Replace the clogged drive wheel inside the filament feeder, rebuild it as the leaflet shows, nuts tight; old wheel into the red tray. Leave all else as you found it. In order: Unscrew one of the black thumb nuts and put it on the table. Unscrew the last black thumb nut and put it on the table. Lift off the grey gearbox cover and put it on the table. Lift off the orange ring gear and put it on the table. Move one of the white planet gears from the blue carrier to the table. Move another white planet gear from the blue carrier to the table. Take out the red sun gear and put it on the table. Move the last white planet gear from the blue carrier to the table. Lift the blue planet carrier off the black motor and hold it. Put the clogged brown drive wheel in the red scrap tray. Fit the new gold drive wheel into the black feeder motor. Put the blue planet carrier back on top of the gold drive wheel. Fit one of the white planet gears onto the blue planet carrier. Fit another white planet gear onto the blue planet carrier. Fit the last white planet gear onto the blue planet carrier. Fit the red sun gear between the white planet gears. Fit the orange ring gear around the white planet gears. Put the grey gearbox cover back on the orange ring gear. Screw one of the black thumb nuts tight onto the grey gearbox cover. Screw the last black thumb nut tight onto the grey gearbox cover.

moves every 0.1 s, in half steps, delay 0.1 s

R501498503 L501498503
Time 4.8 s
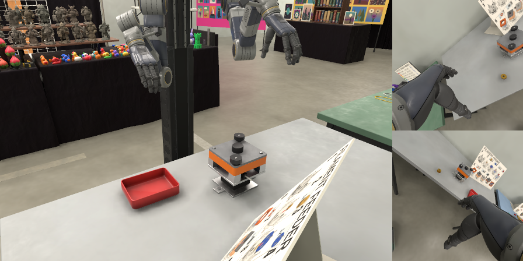C526 R459573496500600500556500417096t515488623i521606624m504606625r487607622l472604602e460582558 L567547485500600500444500583096t515512623i521394624m504394625r487393622l472396602e552553559

Rt500499499i500502499
Rt500492497i500509496m500505498r500503499
Rt500484491i500518489m500514492r500510495l499505497
Rt500480487i500521485m500518487r500518489l499510493
Rt498484487i500517486m500518486r500518487l498517486
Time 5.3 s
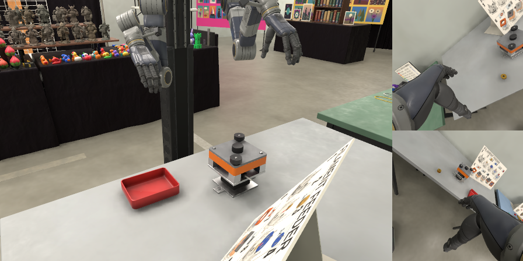C526 R459573496500600500556500417096t515477618i521617619m504615621r487613619l471607601e460582558 L567547485500600500444500583096t515512623i521394624m504394625r487393622l472396602e552553559

Rt500491491i500509491m500512490r500511491l499513488
Rt500496495r500508493
Rr500504496l500505494
Rl499504495
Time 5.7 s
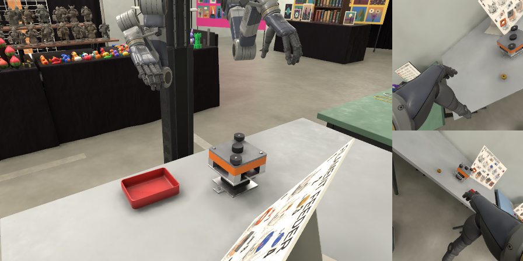C526 R459573496500600500556500417096t515464607i521629607m504630608r487629606l470621588e460582558 L567547485500600500444500583096t515512623i521394624m504394625r487393622l472396602e552553559

hold
Li501500500r500511501l500502501
Li502500500m501500500r500542494l502524507
Li502500500m502500500r502563467l506554496
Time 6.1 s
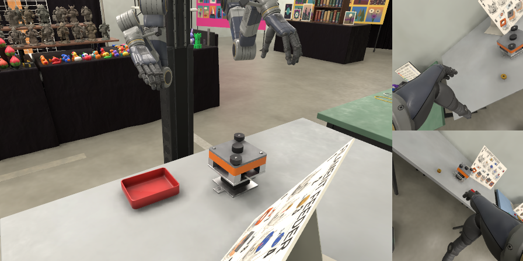C526 R459573496500600500556500417096t515464606i521630607m504631608r487631605l470624585e460582558 L567547485500600500444500583096t515512623i522395624m504394625r487410622l472402605e552553559

Lr503551448l507561468
Ll505539455
Ll501511465
Ll500499484
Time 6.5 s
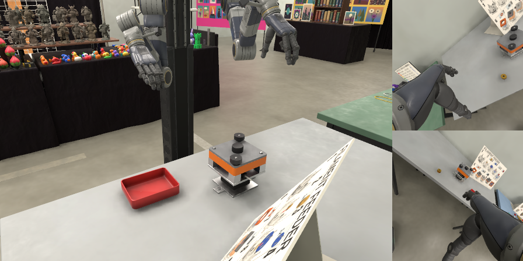C526 R459573496500600500556500417096t515464606i521630607m504631608r487631605l470624585e460582558 L567547485500600500444500583096t515512623i523394624m506394625r490460571l479462566e552553559

Lr500499495l500499494
R501494503e500494500 L501494503l501500497
R501484503e500484500 L500484504e500484500
R499474502e500476500 L500474504r500500499e500476500
